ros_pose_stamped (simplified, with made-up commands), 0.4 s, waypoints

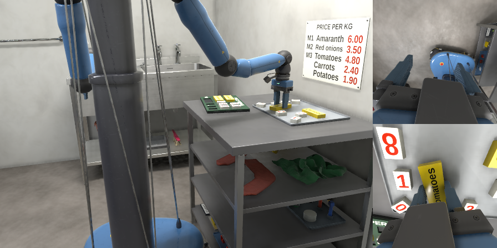R 328 -673 848, 0 0 -100, -82 -57 0, 41. L 450 293 883, 0 0 -100, 0 -100 0, 94. Base. Camera -1142 -297 1216, 95 6 -30, 5 -100 -3
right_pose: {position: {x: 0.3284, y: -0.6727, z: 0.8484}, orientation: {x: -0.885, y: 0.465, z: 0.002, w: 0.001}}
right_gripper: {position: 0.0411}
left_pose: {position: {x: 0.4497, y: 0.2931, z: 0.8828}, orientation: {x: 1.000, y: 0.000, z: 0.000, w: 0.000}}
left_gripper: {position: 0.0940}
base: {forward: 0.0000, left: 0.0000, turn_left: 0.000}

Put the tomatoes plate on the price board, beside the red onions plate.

right_pose: {position: {x: 0.3338, y: -0.6611, z: 0.8802}, orientation: {x: -0.868, y: 0.496, z: 0.001, w: 0.000}}
right_gripper: {position: 0.0330}
left_pose: {position: {x: 0.4496, y: 0.2933, z: 0.8829}, orientation: {x: 1.000, y: 0.000, z: 0.000, w: 0.000}}
base: {forward: -0.0001, left: 0.0000, turn_left: 0.000}
